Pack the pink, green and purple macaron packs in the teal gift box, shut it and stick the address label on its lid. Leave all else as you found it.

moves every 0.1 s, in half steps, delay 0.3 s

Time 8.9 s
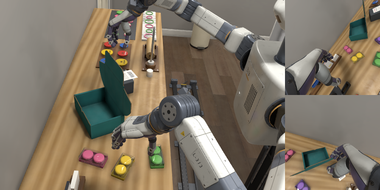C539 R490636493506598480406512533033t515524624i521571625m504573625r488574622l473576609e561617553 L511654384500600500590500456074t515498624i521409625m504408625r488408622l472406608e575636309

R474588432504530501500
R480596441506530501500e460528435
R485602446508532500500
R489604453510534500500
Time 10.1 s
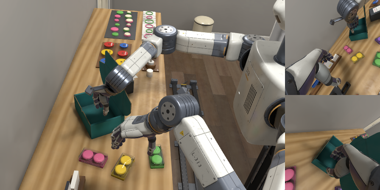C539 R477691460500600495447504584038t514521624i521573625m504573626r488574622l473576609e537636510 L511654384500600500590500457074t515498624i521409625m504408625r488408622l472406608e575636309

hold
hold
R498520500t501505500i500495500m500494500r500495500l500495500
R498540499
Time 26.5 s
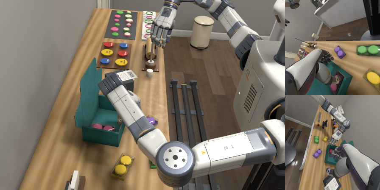C539 R538639514500600500456500410040t515519624i521575626m504574625r487575622l473577610e607623578 L505686448485599507432495426062t515492624i521415625m504415625r487415621l472413609e537648365

L570530457509540494500
L563538461507542494500
L553544465507540494500
L545548471507538494500
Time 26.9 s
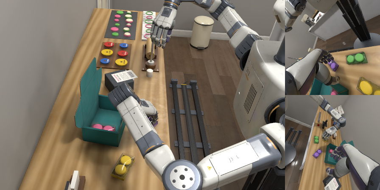C539 R538639514500600500456500410040t515519624i521575626m504574625r487575622l473577610e607623578 L520689439491598516414501448062t515492624i521415625m504415625r487415621l472413609e541653354

L538550477507536494500e511522493
L525544484505532495500
L514538491505526497500
L505524497503516497500
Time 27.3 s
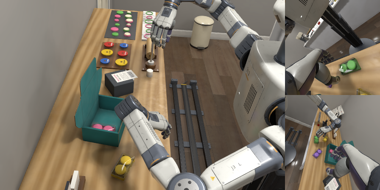C539 R538639514500600500456500410040t515519624i521575626m504574625r487575622l473577610e607623578 L531698433500597523404506474062t515492624i521415625m504415625r487415621l472413609e545659350

hold
hold
hold
L500530500t500507500i500493500m500493500r500493500l500494498
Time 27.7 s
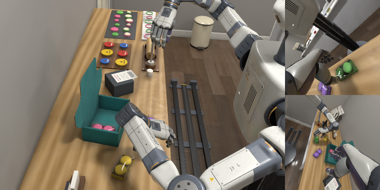C539 R537639514500600500456500410040t515519624i521575626m504574625r487575622l473577610e607624578 L534704431506597525401509489062t515492624i521415625m504415625r487415621l472413609e546662350

L500560500
L502568500t500505500
L500550498
L500528498l500499500
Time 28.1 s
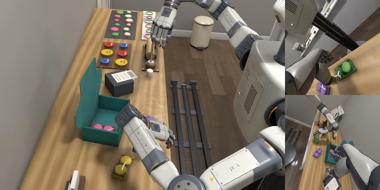C539 R538639514500600500456500410040t515519624i521575626m504574625r487575622l473577610e607623578 L534708431506597525401509489068t515495624i521412625m504411625r487411622l472410608e546663351

hold
hold
hold
L500502500t500487500i500513500m500512500r500512500l500517502
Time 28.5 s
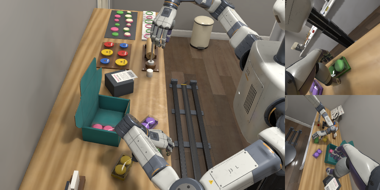C539 R537639514500600500456500410040t515519624i521575626m504574625r487575622l473577610e607624578 L534717431506597525401509489075t515498624i521409625m504408625r487408621l472406607e548668352

L500506500
L500508500t500488500i500512500m500512500r500512500
L500508500t500497500m500505500
L500508500t500502500i500500501m500505500r500505500
L500508500t500499500i500501500m500499500r500504500l500501500
